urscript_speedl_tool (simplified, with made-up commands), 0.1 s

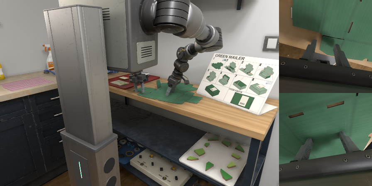R 198 412 1174, -28 94 20, -57 0 -82, 72. L -9 404 1210, 13 99 4, 82 -9 -57, 46. Base. Camera 429, -1 33 94, 100 3 0

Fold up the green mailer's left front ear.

right: speedl(in_tool([0.000, 0.000, 0.000, 0.00, 0.00, 0.00]), a=5)
right: rq_move(88)
left: speedl(in_tool([0.004, 0.066, 0.018, 0.00, 0.00, 0.00]), a=5)
left: rq_move(148)
set_base([0.000, 0.000, 0.00])
